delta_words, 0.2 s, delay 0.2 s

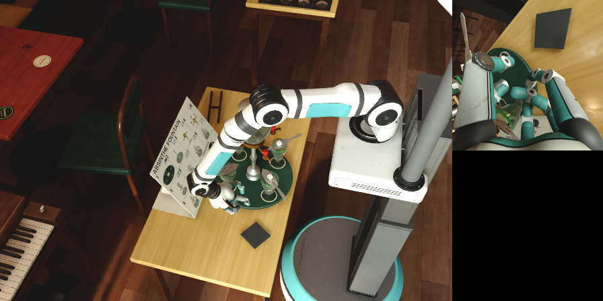R -32 1481 922, 50 85 18, -85 44 30, 38, tips 0 -49 147, 14 -5 147, -10 -15 113, -9 11 147, -46 -15 147. Base. Camera 1609, -4 78 62, 100 5 0

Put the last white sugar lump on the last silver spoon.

R left 68 up 50 away 76 ccw 8 close 15i494504497m500500500r505495497l500500500
